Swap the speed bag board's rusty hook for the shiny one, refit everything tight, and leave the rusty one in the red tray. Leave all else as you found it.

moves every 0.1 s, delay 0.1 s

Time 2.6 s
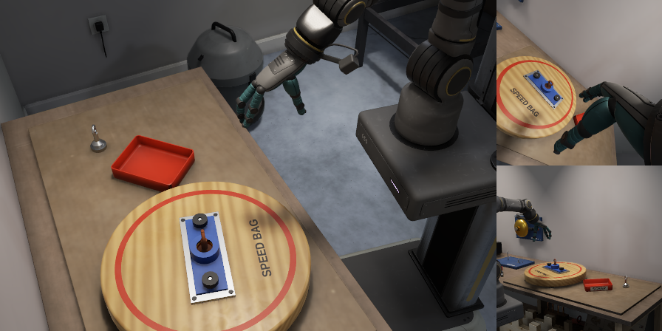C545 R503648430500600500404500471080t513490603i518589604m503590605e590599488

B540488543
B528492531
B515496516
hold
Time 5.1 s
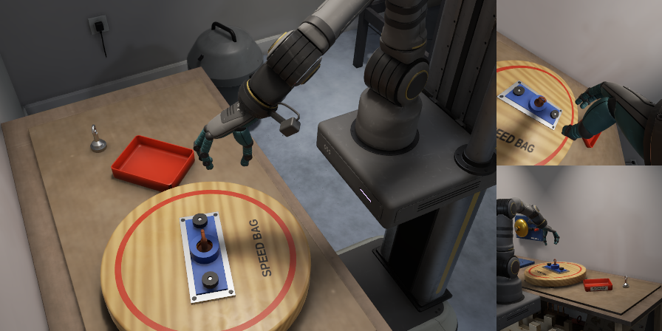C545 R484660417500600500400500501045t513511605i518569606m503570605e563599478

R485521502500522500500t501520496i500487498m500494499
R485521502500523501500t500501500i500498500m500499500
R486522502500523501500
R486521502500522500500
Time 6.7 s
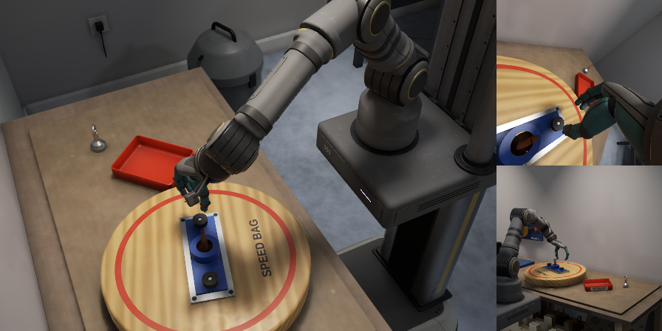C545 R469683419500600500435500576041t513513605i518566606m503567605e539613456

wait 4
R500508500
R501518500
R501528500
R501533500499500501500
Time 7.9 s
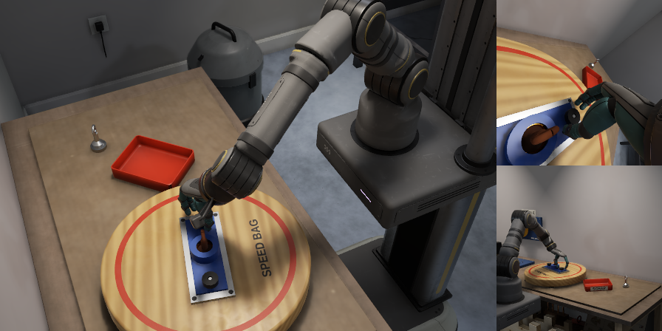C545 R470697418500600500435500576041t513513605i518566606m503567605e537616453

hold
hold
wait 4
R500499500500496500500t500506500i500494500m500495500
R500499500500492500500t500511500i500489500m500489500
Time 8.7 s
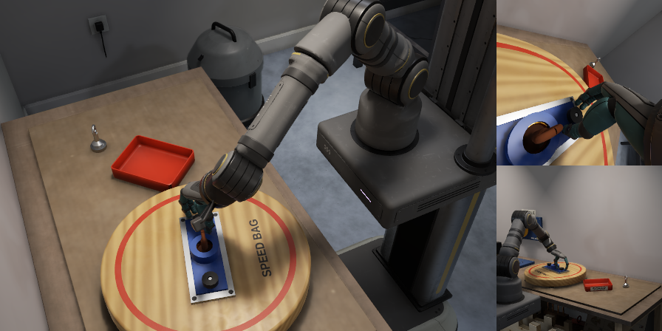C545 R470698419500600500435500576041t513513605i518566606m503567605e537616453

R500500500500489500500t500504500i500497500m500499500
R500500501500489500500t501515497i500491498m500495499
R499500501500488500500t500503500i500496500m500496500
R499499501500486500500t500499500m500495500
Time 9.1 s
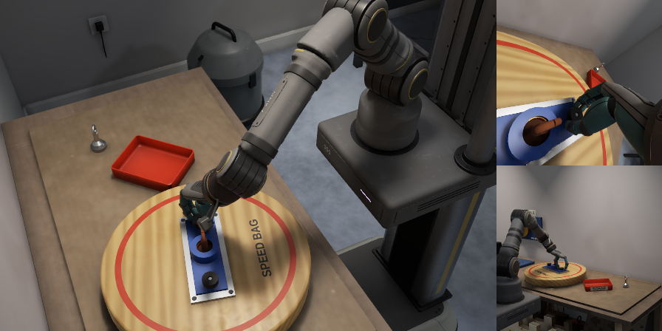C545 R470698418499600500427500568026t513521604i518558605m503561605e538615454

R499499501500481500500t500499500i500499500m500498500
R500500501500475500500t501514496i500492497m500498499
R500500501500467500500t502526490i499486494m500494497
R500500501500461500500t503532486i499482493m500491496
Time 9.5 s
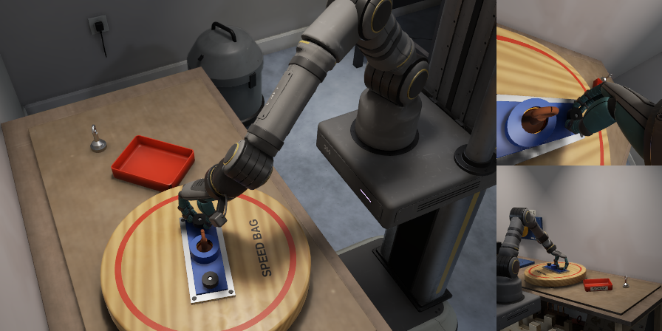C545 R470698418500600500414500550022t514522604i518555605m503557605e540612458

R499499501500457500500
R499499502500455500500i499481493m501491497
R499499502500454500500t502529488i499482494
R498499502500457500500t501526489i500484494m501492497
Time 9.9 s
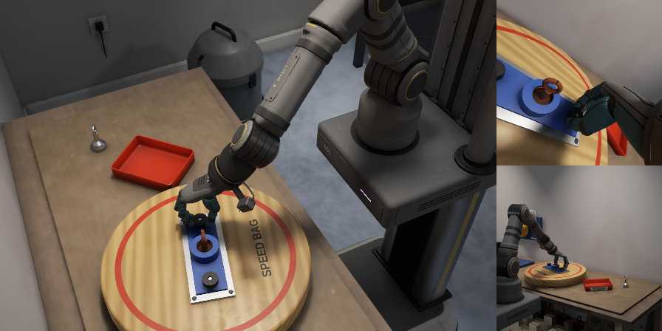C545 R470699418500600500400500502018t514524604i517555605m503556604e543607465

R498499502500470500500t500523491i501486495m500494498
Rt499518494i501489497m500496499
Rt498515495i500492497m500497499
Rt498513496i499494498
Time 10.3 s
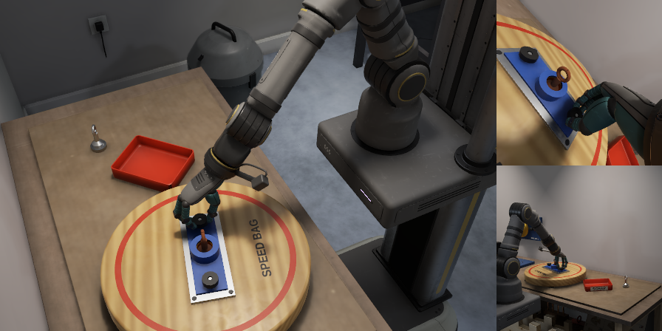C545 R470698418500600500407500463019t515524604i518554605m503556605e543605471

Rt497511497i499495499m501498499
Rt498508498i499496499m500499499
R496500501t500503500i500498500m500499500
R495500501t501500500i501500500m499500500
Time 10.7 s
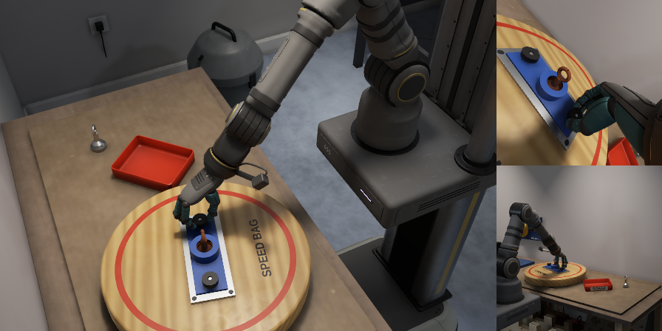C545 R470698418500600500407500462020t513523604i518555605m503557605e543605471

R494499500t501500500i501501500m500501500
R494499500t500500499i500503500m500503500
R493500499t499500499i500504500m500504500
R492500500t499497499i500506500m500506500
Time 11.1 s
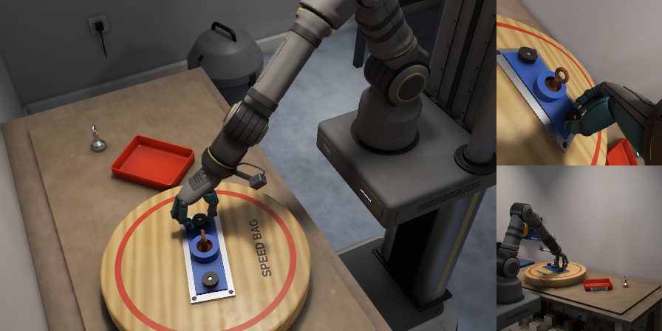C545 R469698418500600500407500462026t515518605i519556605m503558605e542606471

R487499505t498494499i500509500m500508500
R482499510
R478500507t497499500m500503501
R476500499t497503500i499502500
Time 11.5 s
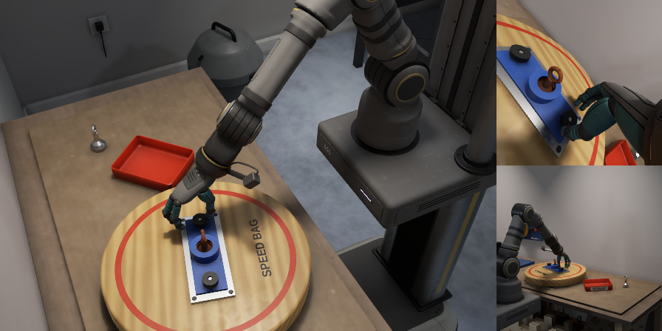C545 R466698419500600500407500463045t514508604i519565605m503566605e540607472

R480499488t498506500
R488499480t501508500
R500499478t503507500
R511500480t505505501
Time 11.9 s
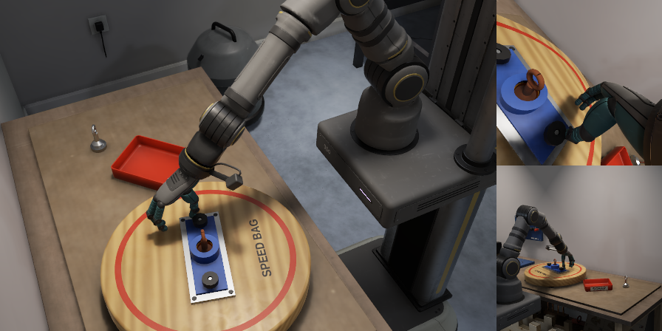C545 R459698417500600500407500463043t508510604i518566605m503566606e535610471

R519500489t505501501
R522500499t505498501
R519500511t503496501
R512500519t501494500
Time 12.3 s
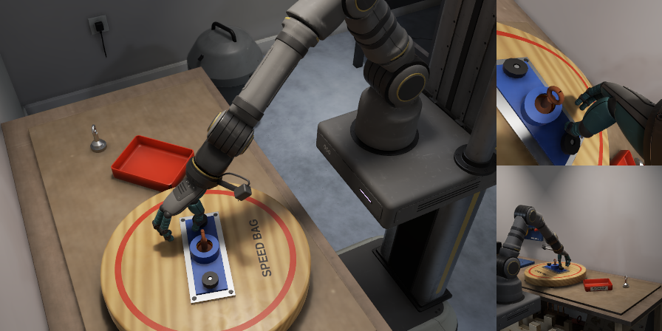C545 R464698412500600500407500463036t514518604i518566605m503566606e537609468

R501499522t499494500
R490499521t496495500
R481500514t494498500
R476500505t493502500
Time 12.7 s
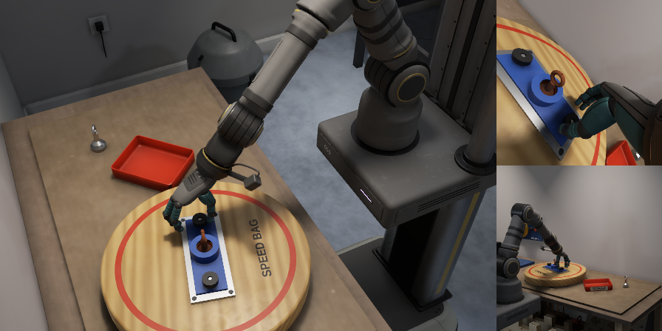C545 R467698418500600500407500463046t518508605i518566605m503566606e540606471

R478500493t495506500e481510501
R483499483t498508500
R495499478t501508500
R506499478500500500500t504507500
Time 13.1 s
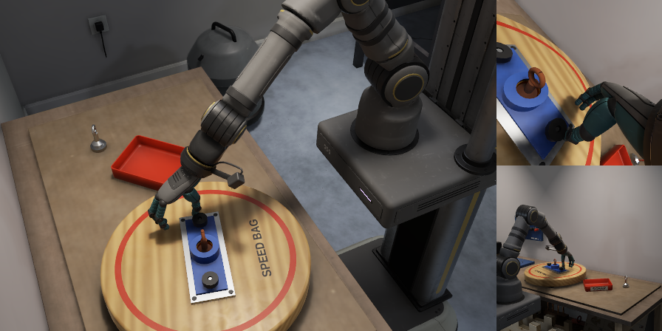C545 R459698417500600500407500463043t507510604i518566605m503566606e534610471

R516500485t506503500
R521500494t506499500
R521500506t505496500
R516500515t503494501
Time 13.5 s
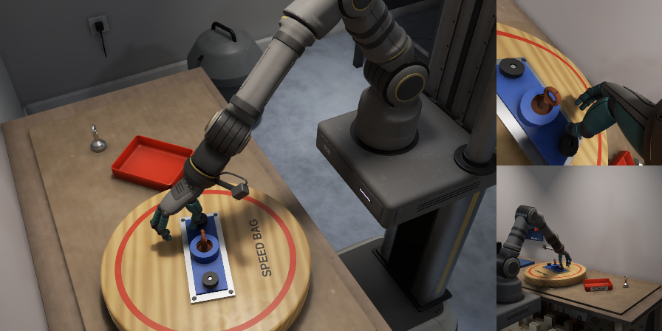C545 R463698412500600500407500463035t512519604i518566605m503566606e536609469

R505499521t500493501
R495499523t498493501
R484499518t494495500
R477500510t492500500
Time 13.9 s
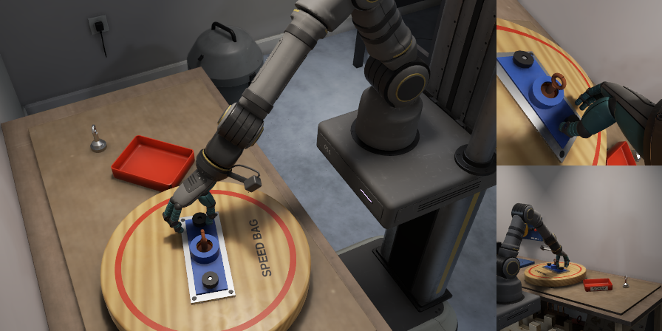C545 R467697418500600500407500463046t519508605i518566605m503566606e539607472

R476500497t493504500
R481500487t497507500
R491499479t500508500
R502499477t503508500
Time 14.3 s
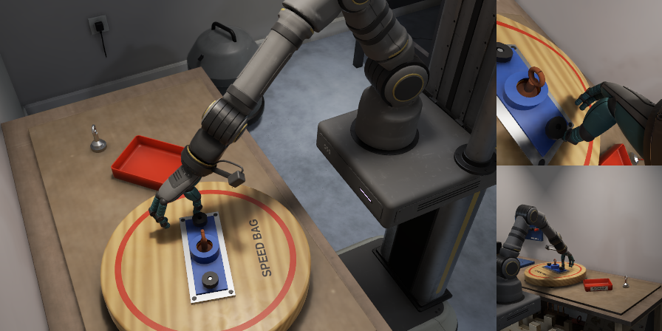C545 R460697419500600500407501463047t508507604i518566605m503566606e535609472

R513500482t506505500
R520500489t506501500
R521499502t506497500
R518499512t504495501
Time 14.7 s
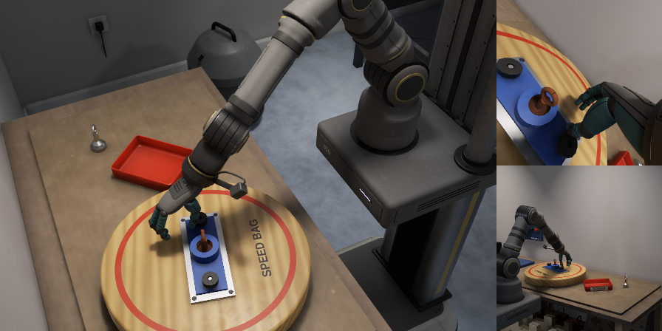C545 R462697412500600500407500463035t511518604i518566605m503566606e536609469

R509499520t501493501
R500499523t499493501
R488500520t495494500
R480500514t493498500
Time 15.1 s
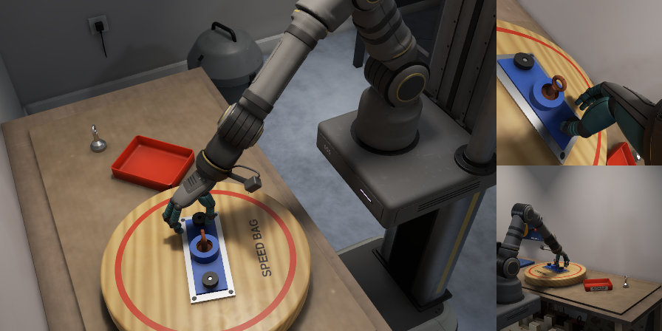C545 R467697417500600500407500463042t520511605i518566605m503566606e540606471

R476500501t493502500
R479500490t497505500
R488500482t500506500
R498500478
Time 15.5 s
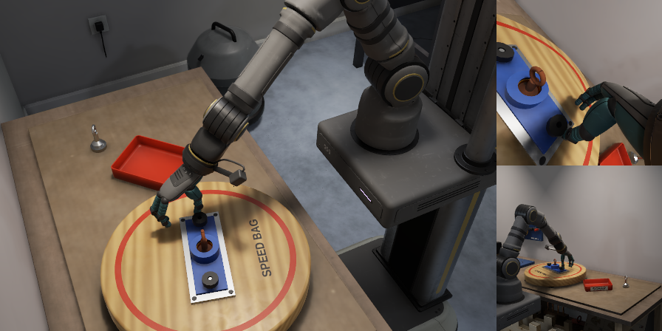C545 R460697419500600500407501463045t509508604i518566605m503566606e536609472

R509499481t503503500
R517499487t504500500
R521499498t503498500
R520500508t502496500
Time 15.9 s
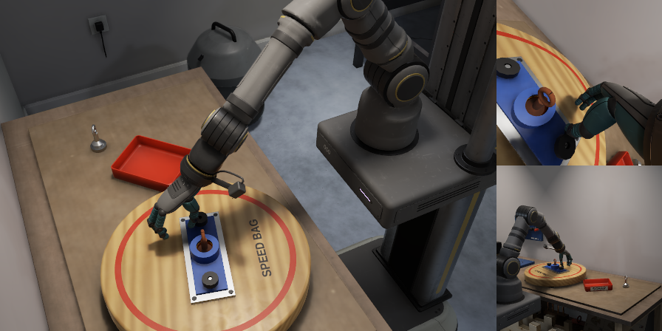C545 R463697412500600500407500463038t513516604i518566605m503566606e537609469

R513499517t500496500
R504499522t499496500
R492500521t498498500
R483500516t497500500
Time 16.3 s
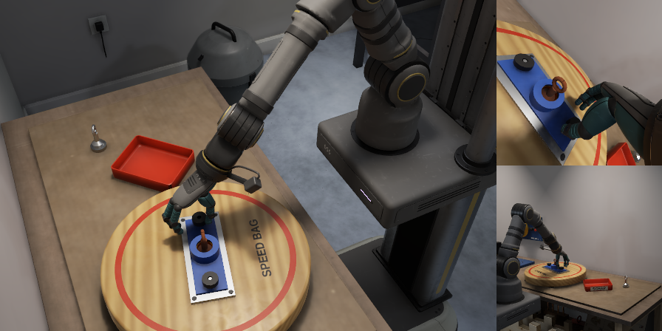C545 R467697416500600500407500463043t515510604i518566605m503566606e541606471

R478500505t497503500
R477500495t499506500
R484500484
R493500479t502504500
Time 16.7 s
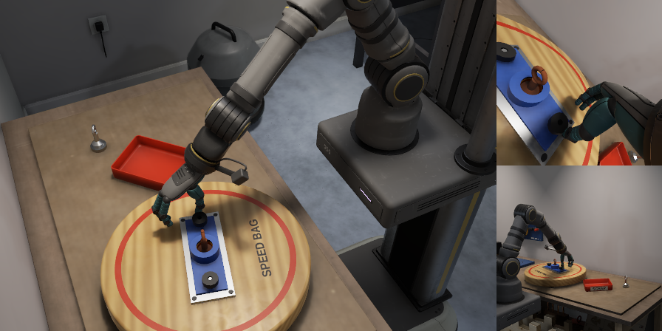C545 R461697420500600500407501463044t510509604i518566605m503566606e537608472

R505500479
R514500484t503500501
R520499494t503499501
R521499504
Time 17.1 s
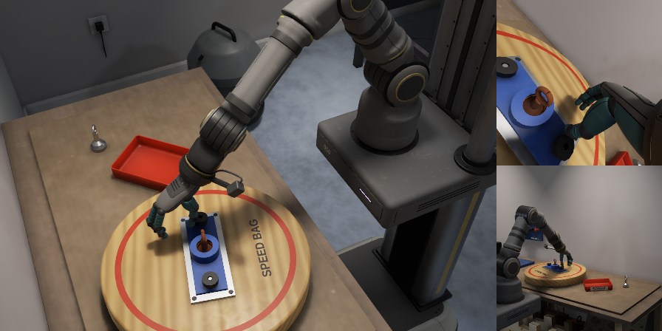C545 R461697413500600500407501463039t512514604i518566605m503566606e536610469

R516500514
R510500520t499498500
R507500518t498498500
R507499512
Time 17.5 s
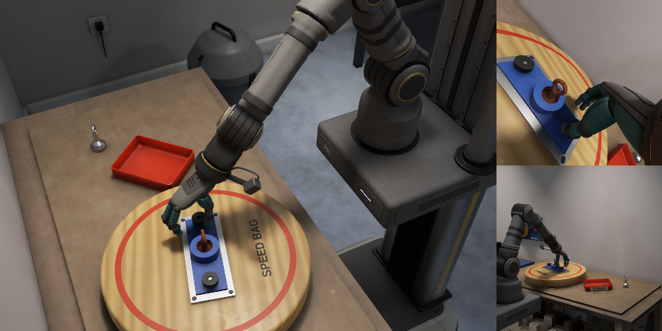C545 R468697416500600500407500463042t515512605i518566605m503566606e541606471

R507500505t497500499
R505500502t499500499
hold
hold
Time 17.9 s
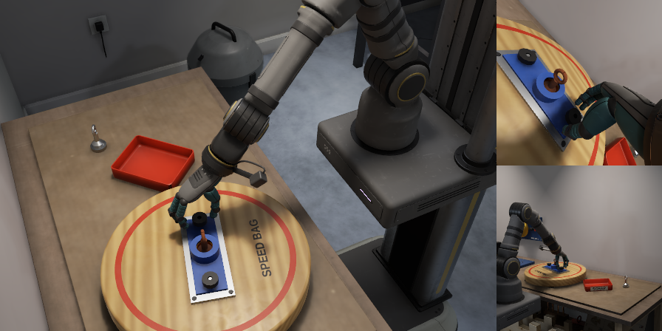C545 R470697419500600500407500463042t513512604i518566605m503566606e543605471

hold
R500500500500496500500t500505500i500495500m500494499
R500500500500492500500
R500500501500489500500t500505500i500495500m500495500
R500500501500489500500t500504500i500496500m500496500
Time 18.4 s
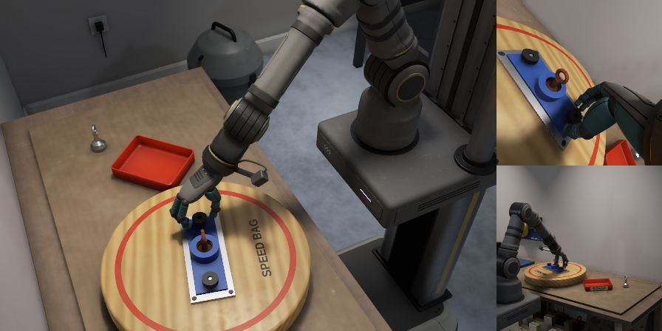C545 R470697418500600500409500459035t513515604i518563605m503562605e543605472

R500500500500488500500t500503500i500496500m500496500
R499500500500487500500t500503500i500496500m500495500
R499500501500486500500t500503500i500496500m500495500
R499500501499486500500t500503500i500496500m500495500
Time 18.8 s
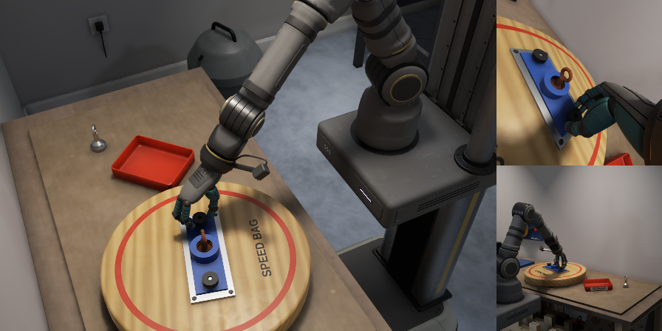C545 R470697418500600501417500444025t513519604i517558605m503556605e539606478

R500500500499486499500t500499500i500496500m501500500
R500498500500487499500t500501500i500499500m501499500
R500492501500494500500t500508499i500497499m500497499
R499485502500503500500t501513497i500493498m500495498
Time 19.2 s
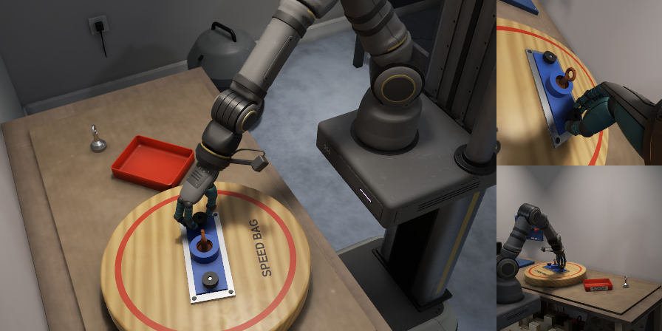C545 R470697419500600501427501432024t513519604i518556605m504556606e535608484

R499482506500512500500t500510498i500494498m500496498
R497484511500517500500t500510498i500493498m500495498
R496491518500520500500
R495498523500521500500
